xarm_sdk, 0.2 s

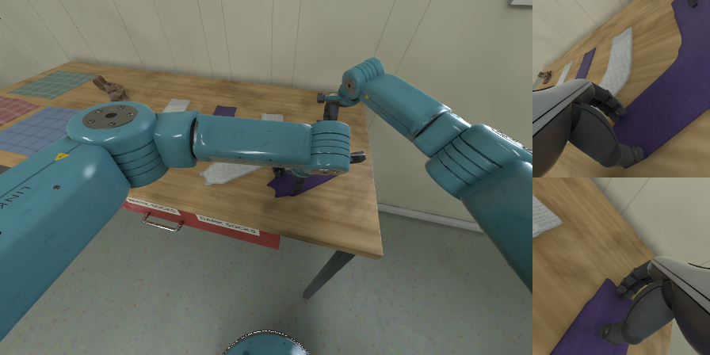R 777 -213 821, 0 0 -100, 100 -7 0, 51, tips 15 14 124, 21 80 126, 4 80 125. L 526 -55 821, 0 0 -100, -89 -45 1, 52, tips 15 -14 124, 21 -80 125, 4 -80 125. Base. Head 0 50. Camera 212 0 1209, 64 0 -77, 0 -100 0
right.set_servo_cartesian([777.2, -213.1, 821.5, 180.0, -0.1, 85.9])
right.set_gripper_position(456)
right.move_thumb(15.2, 13.5, 124.3)
right.move_index(20.8, 80.2, 125.6)
right.move_middle(4.3, 79.8, 125.0)
left.set_servo_cartesian([525.5, -55.4, 820.6, 179.7, -0.1, -63.0])
left.set_gripper_position(459)
left.move_thumb(15.1, -13.5, 124.1)
left.move_index(21.0, -80.5, 125.2)
left.move_middle(4.4, -80.2, 125.2)
base.move(0.0, 0.0, 0.0)
head.move(0.1, 50.0)

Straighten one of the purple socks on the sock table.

right.set_servo_cartesian([777.2, -213.1, 819.5, 180.0, -0.1, 85.9])
right.set_gripper_position(454)
right.move_thumb(15.4, 13.6, 124.4)
right.move_index(20.8, 80.4, 125.6)
right.move_middle(4.3, 79.0, 125.0)
left.set_servo_cartesian([525.5, -55.3, 818.1, 179.7, -0.1, -63.0])
left.set_gripper_position(461)
left.move_thumb(15.4, -12.8, 124.2)
left.move_index(21.0, -80.6, 125.1)
left.move_middle(4.4, -80.1, 125.3)
